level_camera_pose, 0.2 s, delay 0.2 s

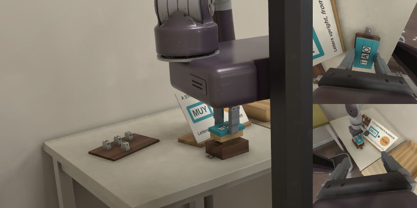R 418 262 1470, -72 68 11, -8 -24 97, 94. L 166 496 1448, -1 100 6, 52 5 -85, 56. Base. Camera 578, -2 27 96, 100 8 0
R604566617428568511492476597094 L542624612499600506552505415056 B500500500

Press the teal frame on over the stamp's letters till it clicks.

L542625612499600499552500415046
